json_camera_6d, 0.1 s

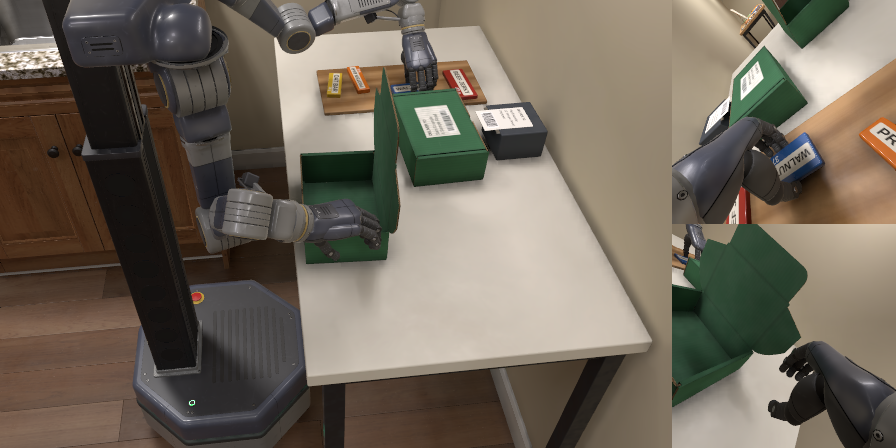R 23 34 1124, 30 57 76, 84 -54 7, 45, tips 15 17 125, 21 76 125, 4 77 126, -13 77 122, -28 80 109. L 196 -348 1685, 7 70 72, -19 -70 69, 51, tips 15 -10 124, 21 -76 125, 4 -77 125, -12 -77 121, -27 -72 109. Base. Camera 973, 0 -71 -71
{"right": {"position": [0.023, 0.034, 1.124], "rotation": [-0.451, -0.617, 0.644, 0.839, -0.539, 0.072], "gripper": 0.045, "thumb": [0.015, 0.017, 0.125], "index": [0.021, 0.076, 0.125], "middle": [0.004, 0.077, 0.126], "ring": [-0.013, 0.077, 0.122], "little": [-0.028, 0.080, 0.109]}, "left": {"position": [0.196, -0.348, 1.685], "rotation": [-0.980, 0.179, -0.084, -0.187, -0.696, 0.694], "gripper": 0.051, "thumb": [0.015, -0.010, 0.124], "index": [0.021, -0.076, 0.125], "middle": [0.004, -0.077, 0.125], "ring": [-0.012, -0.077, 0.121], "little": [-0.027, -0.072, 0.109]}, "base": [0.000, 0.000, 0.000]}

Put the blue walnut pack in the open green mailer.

{"right": {"position": [0.023, 0.034, 1.124], "rotation": [-0.451, -0.618, 0.644, 0.840, -0.539, 0.072], "gripper": 0.045, "thumb": [0.015, 0.017, 0.125], "index": [0.022, 0.077, 0.126], "middle": [0.004, 0.077, 0.126], "ring": [-0.013, 0.078, 0.121], "little": [-0.028, 0.080, 0.109]}, "left": {"position": [0.197, -0.365, 1.667], "rotation": [-0.980, 0.180, -0.084, -0.187, -0.696, 0.693], "gripper": 0.036, "thumb": [0.015, -0.019, 0.124], "index": [0.021, -0.071, 0.125], "middle": [0.004, -0.073, 0.125], "ring": [-0.012, -0.076, 0.121], "little": [-0.027, -0.072, 0.109]}, "base": [0.000, 0.000, 0.000]}
